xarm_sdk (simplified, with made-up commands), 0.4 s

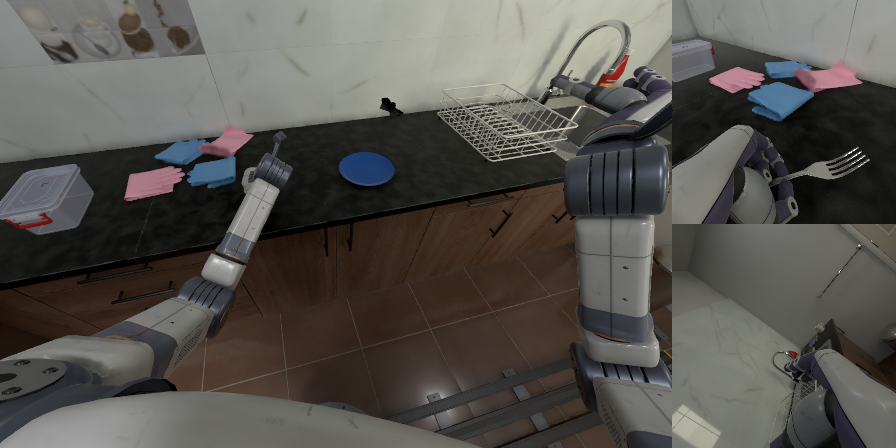R 596 -299 1284, 97 22 9, 22 -97 4, 96, tips 15 -12 123, 21 106 124, 4 106 125, -13 107 122, -28 104 102. L 687 345 905, 54 -4 -84, -7 -100 0, 0, tips 18 -35 106, 19 -54 108, 6 -44 67, -10 -41 60, -21 -40 54. Base. Camera 126 15 1422, 64 12 -76, 19 -98 0
right.set_servo_cartesian([596.1, -298.8, 1284.4, 23.6, -84.6, 169.3])
right.set_gripper_position(850)
right.move_thumb(14.9, -12.0, 123.1)
right.move_index(21.1, 105.6, 124.2)
right.move_middle(3.9, 106.3, 125.3)
right.move_ring(-12.6, 106.7, 121.6)
right.move_little(-28.2, 104.4, 102.2)
left.set_servo_cartesian([687.3, 344.6, 904.8, -179.9, -32.7, -4.3])
left.set_gripper_position(0)
left.move_thumb(17.8, -34.9, 106.4)
left.move_index(18.8, -53.6, 108.4)
left.move_middle(6.4, -44.2, 66.8)
left.move_ring(-9.9, -40.9, 59.9)
left.move_little(-21.5, -40.3, 54.5)
base.move(0.0, 0.0, 0.0)

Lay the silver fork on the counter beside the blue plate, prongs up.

right.set_servo_cartesian([596.1, -299.0, 1284.3, 23.5, -84.6, 169.4])
left.set_servo_cartesian([711.6, 339.0, 904.9, -180.2, -33.6, 12.9])
left.move_thumb(17.6, -37.2, 105.4)
left.move_index(19.4, -49.9, 106.5)
left.move_middle(6.3, -44.4, 67.0)
left.move_ring(-10.0, -40.6, 60.0)
left.move_little(-21.1, -40.3, 54.5)
base.move(0.1, -0.1, 0.0)
